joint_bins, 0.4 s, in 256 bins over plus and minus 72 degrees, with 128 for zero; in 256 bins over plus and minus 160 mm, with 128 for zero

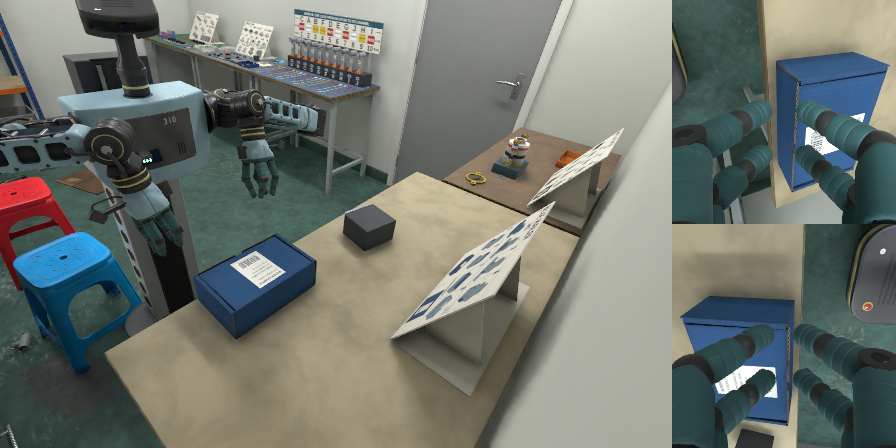R joints 118 53 -101 116 106 -82 -119, 437 -155 996, 14 14 -98, -99 0 -14, 12, tips 19 -14 131, 19 14 131, -19 14 131, -19 -14 131. L joints 75 52 -56 138 80 -100 -102, 388 129 987, 37 -14 -92, 93 0 37, 15, tips 18 16 131, 19 -16 131, -19 -16 131, -19 16 131. Torso joints 617. Base. Camera 1043 -350 1460, -52 63 -58, 74 67 7

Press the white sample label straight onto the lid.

128 128 128 128 128 128 128 28 128 128 128 128 128 128 128 128 128 128 128 128 128 128 128 128 128 128 128 35 128 128 128 128 128 128 128 128 128 128 128 128 128 128 128 128
